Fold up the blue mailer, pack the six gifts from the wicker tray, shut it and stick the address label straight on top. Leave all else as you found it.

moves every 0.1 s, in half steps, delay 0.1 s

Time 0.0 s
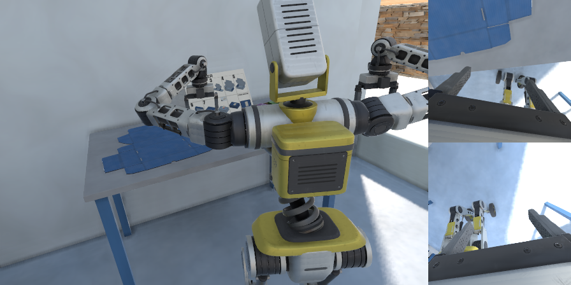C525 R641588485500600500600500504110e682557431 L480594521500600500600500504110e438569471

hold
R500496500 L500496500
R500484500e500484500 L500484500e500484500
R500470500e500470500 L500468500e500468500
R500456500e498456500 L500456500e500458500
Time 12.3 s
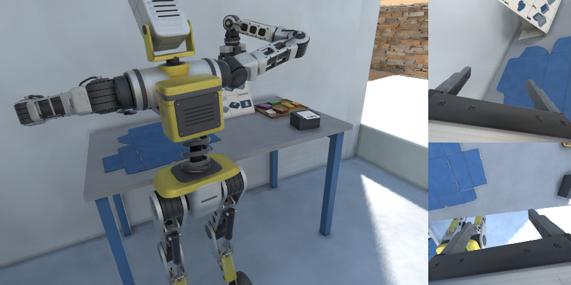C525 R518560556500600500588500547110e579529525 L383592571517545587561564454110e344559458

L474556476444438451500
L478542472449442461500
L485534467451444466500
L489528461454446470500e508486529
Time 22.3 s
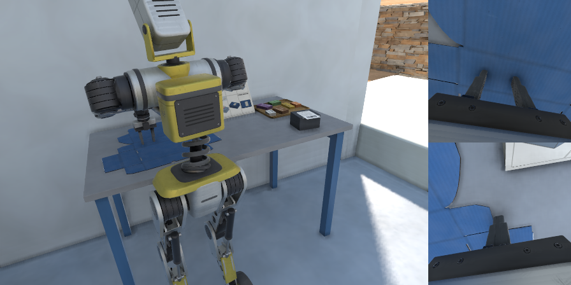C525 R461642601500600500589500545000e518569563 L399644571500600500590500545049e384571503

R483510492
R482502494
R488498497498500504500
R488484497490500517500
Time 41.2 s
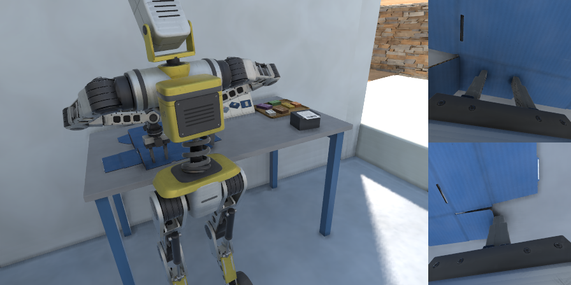C525 R485640547487599494589514544000e561559548 L426644517500600500589500545050e363574485

R471458485481498538500
R467462483481500538500
R464470481481500538500
R462476481481500536500
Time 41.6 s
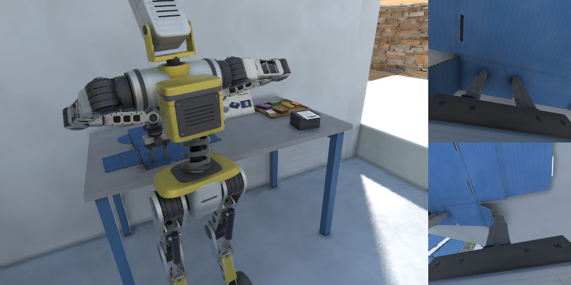C525 R480631545461590481581543541000e568555542 L426644517500600500589500545050e363574485

R458490478485500529500
R456506478490500519500
R450518474498498500500
R448512475508498483500e446522547
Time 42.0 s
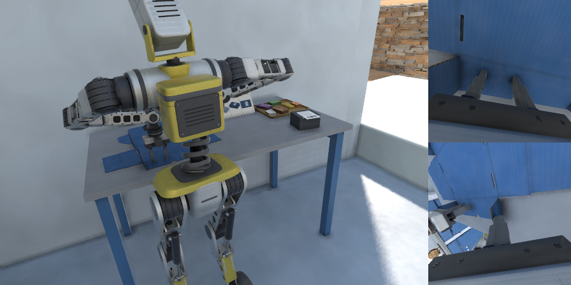C525 R470630539448581473572559537000e565558544 L426644517500600500589500545050e363574485

R448510475512500473500
R452514478515502469500
R460522480515502471500
R465528485514500475500
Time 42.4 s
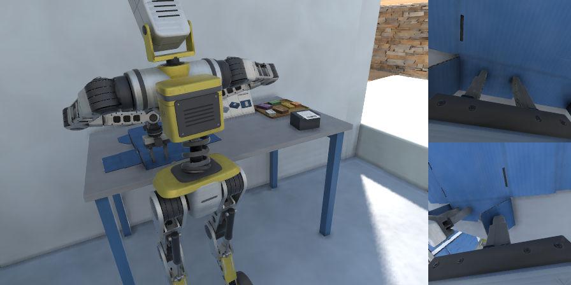C525 R461632535464591481581541541000e548564556 L426644517500600500589500545050e363574485

R473532490512500481500
R481532492507500487500
R488530495503500490500
R492524497503500494500
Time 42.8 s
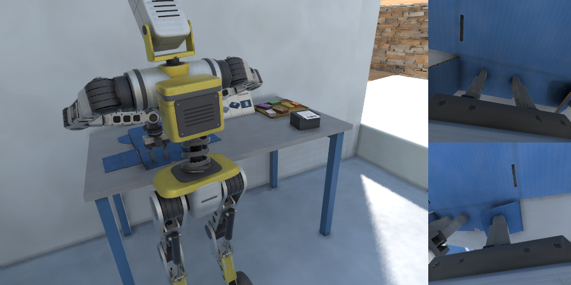C525 R456639532477597488586526544000e535570559 L426644517500600500589500545050e363574485

R496514500
hold
hold
R500496500500500498500
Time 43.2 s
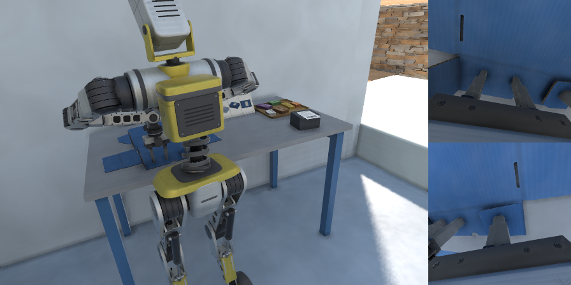C525 R455641532478597489586525544000e534571559 L426644517500600500589500545050e363574485

R496464500503500492500
R492430497507500485500e464466523
R490412497510500483500e448458524
R496414496508500481500e452456522 L500516500
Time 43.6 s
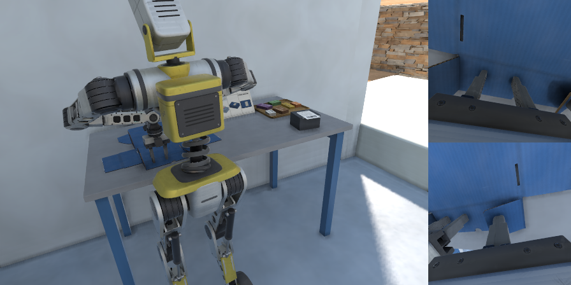C525 R454631531485599493588516545000e527565563 L426644517500600500589500545050e363574485

R527434486498500480500e483462513 L498498500
R562458475490500481500 L498476504500502500503
R591484466486498481500 L501442516500512500500
R598504462484498479500 L501424532500528500514e500450526
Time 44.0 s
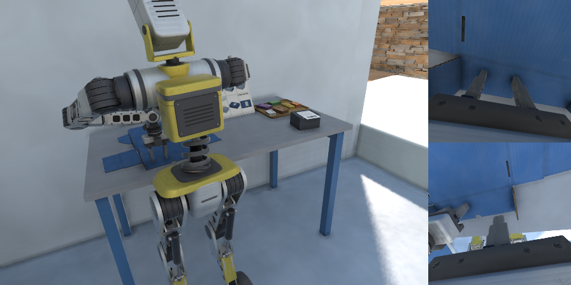C525 R463618528499600490589505545000e530559564 L425640518500600500590500543053e362571486

R563508473489500485500 L501444562500556500500e513450537
R521504490 L502476591500578500511e530466545
L503492601500588498500e542476548
L503496603500590500511
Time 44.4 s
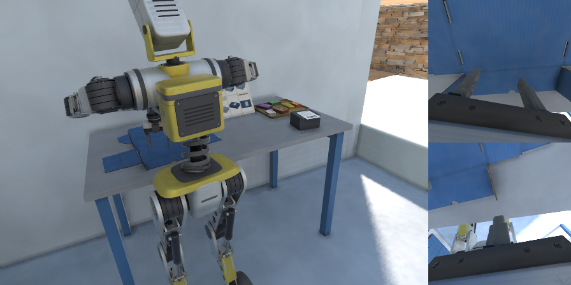C525 R474619523507599485589500545000e535559562 L426630533500600500600500500075e368563495

L501496602500592500500
L501496602500592500510
L501498602502590500500
L502506597502584500504
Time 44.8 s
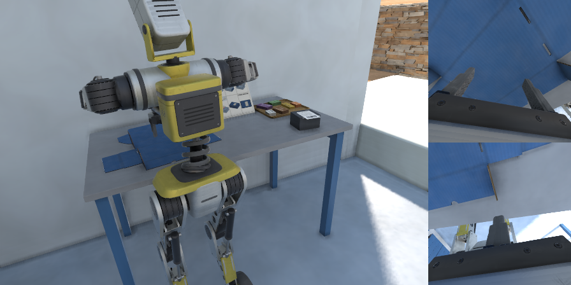C525 R474619523507599485589500545000e535559562 L426629555500600499578499437096e381561504

L502534572502564500500
L502560544502542500500
L500566520502520500500
L499558506
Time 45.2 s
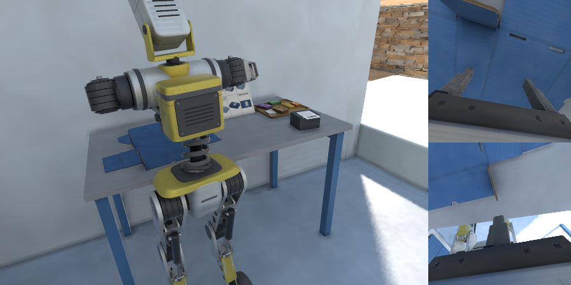C525 R474619523507599485589500545000e535559562 L427639569500600499545499411100e393566508

L498546500
L498536500
L500524498
hold
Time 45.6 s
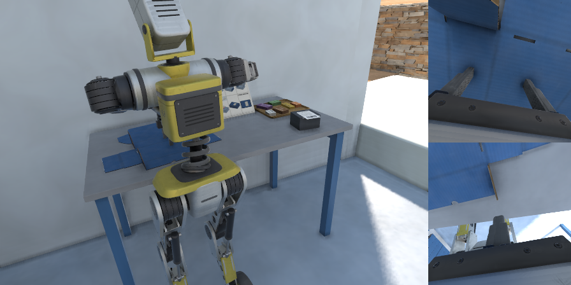C525 R474619523507599485589500545000e535559562 L427643569500600500545500411100e395569508

hold
hold
R502540504514500505500
R501576506525500512500
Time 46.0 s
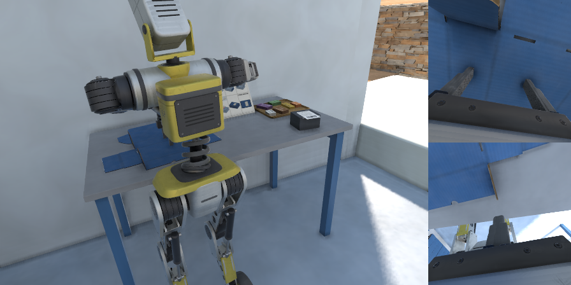C525 R474625523505600491589499545000e535561562 L427644569500600500545500411100e395569508

R500572502521500512500
R498548504511500507500
R493524513
R488506523
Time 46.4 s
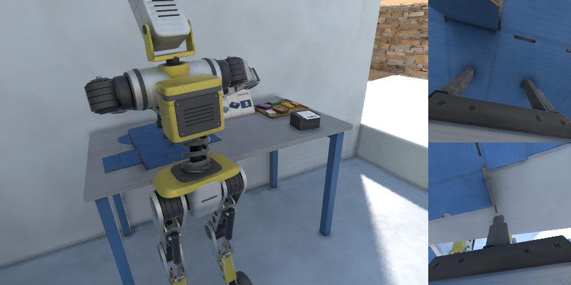C525 R473634525500600499589500545000e535567560 L427644569500600500545500411100e395569508

R488488527
R488476523
R485470529
R483468537
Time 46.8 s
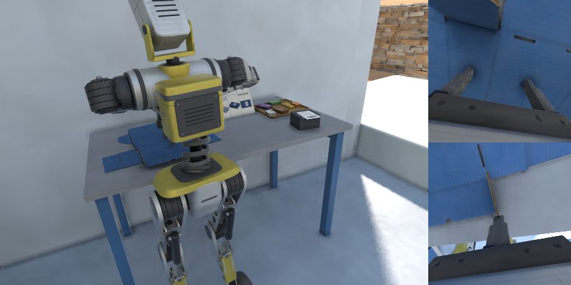C525 R471629528501600498589500545000e535564561 L427644569500600500545500411100e395569508

R478470544e493474507
R475476552e493470509
R473484556e493480507 Le504504500
R473492558
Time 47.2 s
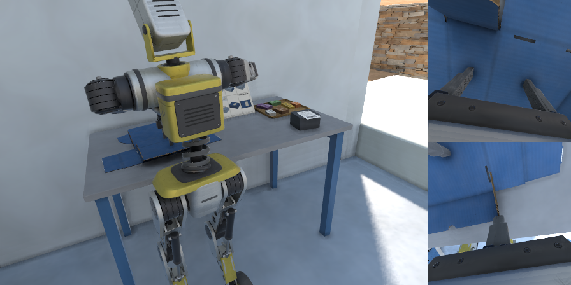C525 R466623538501600498589500545000e534559563 L427644569500600500545500411100e395568508

R473502556502500500500
R478506546
R503504494
R523498444502494500518
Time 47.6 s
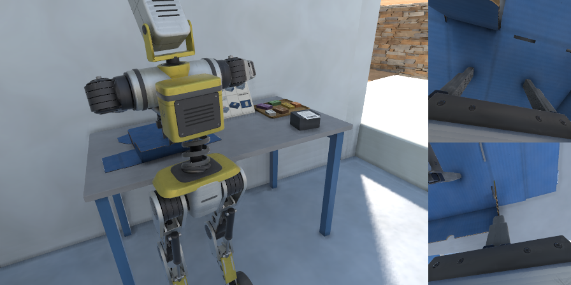C525 R465622541501600499589500546000e532558563 L427644569500600500545500411100e395568508

R505500440504460498500
R471504461508426497530e438498515
R452504474510408497500e418490515
R452506476510406497518
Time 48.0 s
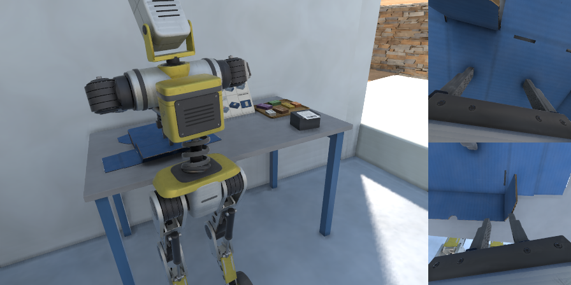C525 R460622532501600506560495580036e521558565 L427644569500600500545500411100e395568508

R452508476510406497500
R452508478510406497517
R450506478510408497500
R454512478510414497509e434486494
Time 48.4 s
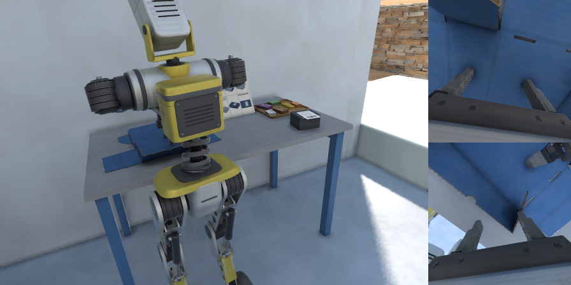C525 R449624526496599514486485598080e506557565 L427644569500600500545500411100e395568508

R462530481508428497500
R471550487504446496500
R485566493502472498500
R494568501500492502500
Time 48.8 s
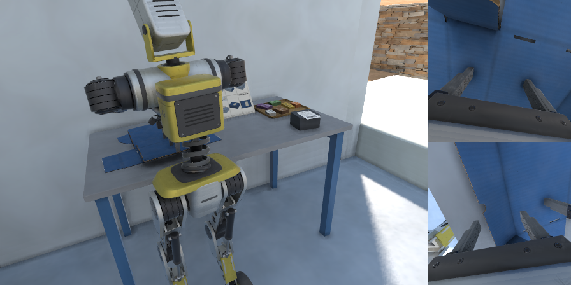C525 R444633523494598516456482588080e496559563 L427644569500600500545500411100e395568508

R493536515
R487498529498500500503
R485476529
R488472525496500498489
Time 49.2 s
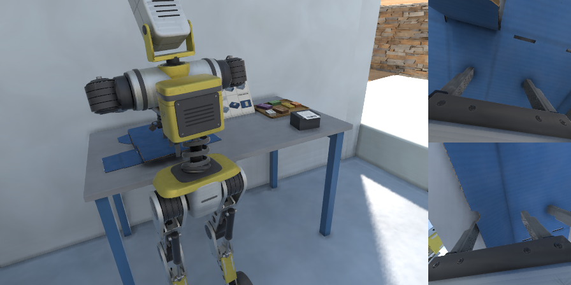C525 R441635528493599515455484588083e498560564 L427644569500600500545500411100e395568508

R488474525494502497500
R487478529492502497487
R488488525490500495500
R490498525490500495487
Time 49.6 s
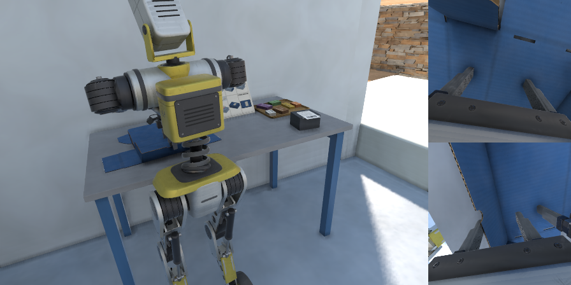C525 R439631532497600508454491589051e500556565 L427644570500600500545500411100e395568508

R490516521488500495500
R495536516488502495484
R497550508492502495500e494522495
R502556500494500497481e493526493
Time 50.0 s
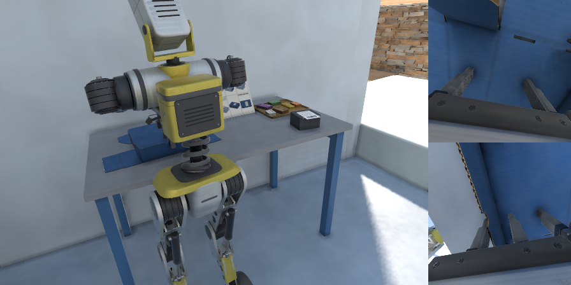C525 R438637534500600501455499589035e499559564 L427644570500600500545500411100e395568508

R502552496
R505542494498500500491
R502528496
R502520498
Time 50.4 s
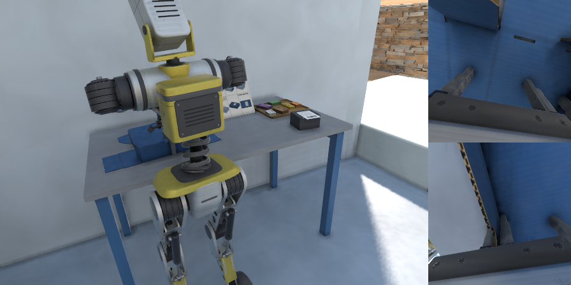C525 R439644532500600501455499589005e499563563 L427644570500600500545500411100e395568508

R502522498
R502522498498500498500
hold
hold
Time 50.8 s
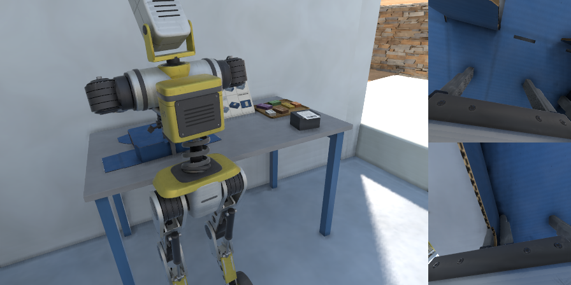C525 R439644532500600502455498589005e499563563 L427644570500600500545500411100e395568508

R502522500 L498482496
R502522502 L494442495
L472416496
L451420490500500500503e441450489
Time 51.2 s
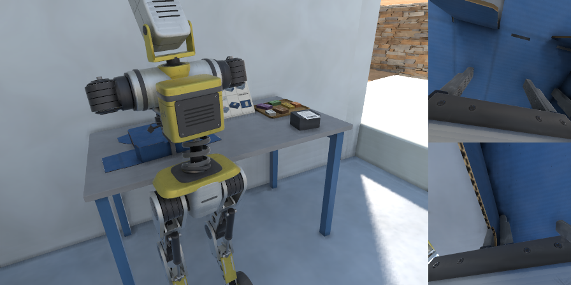C525 R439644532500600501455499589005e499563563 L423631568500600500545500411100e389563508

R502522502 L431434488
L421446485498500500495
L413454482
L411460484
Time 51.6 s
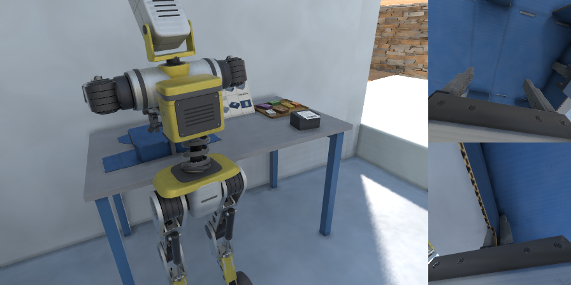C525 R439644532500600501455499589005e499563563 L406619564500600500545500411099e375555502

L407470486500498500500
L405486488500496500500e453484464
L401498489498494500500
L409506490498492500500
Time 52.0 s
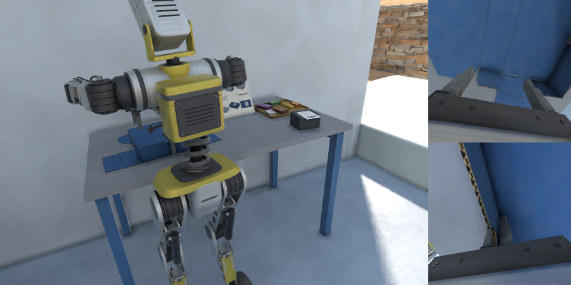C525 R439644532500600501455499589005e499563563 L385616561500600500548500412099e365552494

L442508493
hold
L498502504
hold
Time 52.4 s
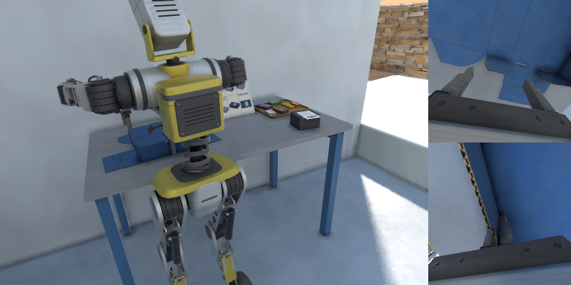C525 R439644532500600501455499589005e499563563 L381616561500600500549500413099e362552492

L498508502
L498536504
L500568504
L500584504
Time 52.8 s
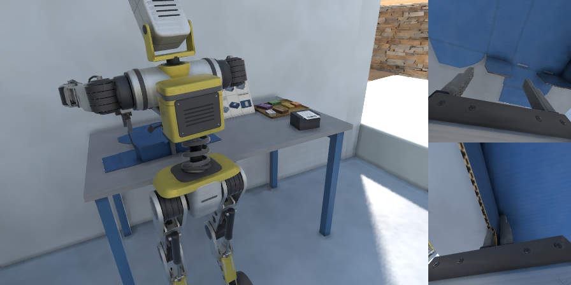C525 R439644532500600501455499589005e499563563 L381623561500600499549500413099e364556493

L500578502502500500500
L505548490
L510516479e485498487
L510494479
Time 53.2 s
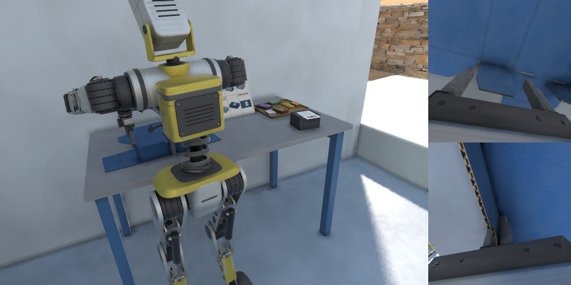C525 R439644532500600501455499589005e499563563 L382633558499600501549501413099e363561491

L508484483
L508482479
L510478475
L515476471
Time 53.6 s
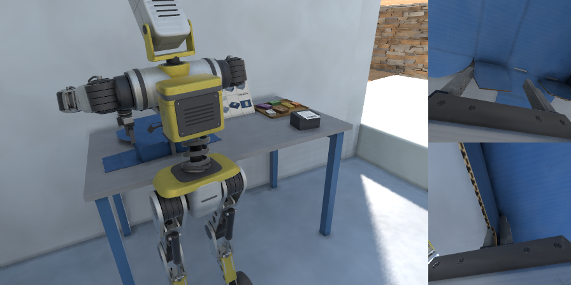C525 R439644532500600501455499589005e499563563 L384628554499600502549502413099e360558488

L517476467
L517480463
L520484460
L520492458
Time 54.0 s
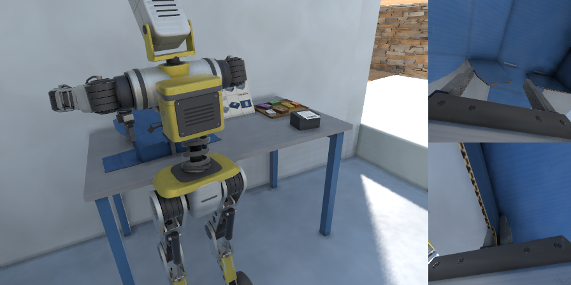C525 R439644532500600501455499589005e499563563 L387624548499600502549503413100e356555484

L522502456494500497500
L522508456
L522514456
L520520456
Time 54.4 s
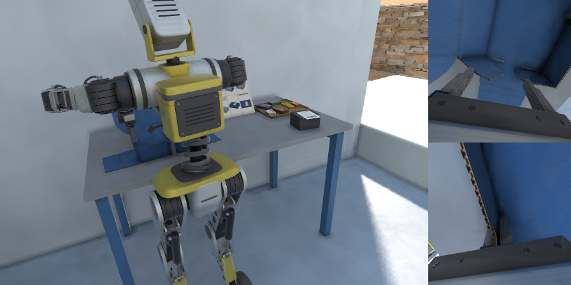C525 R439644532500600501455499589005e499563563 L391623539499600503550503413099e353555479

L518524459e493506487
L515528465e495508490
L512530473e499512494
L508530483e500510498
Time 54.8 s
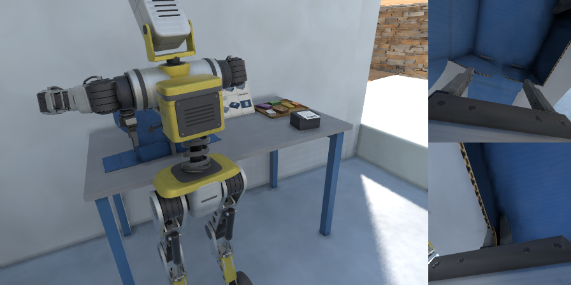C525 R439644532500600501455499589005e499563563 L394625533499600503550503413098e351556476

L503528490
L503530490
L503530488494500497479
hold
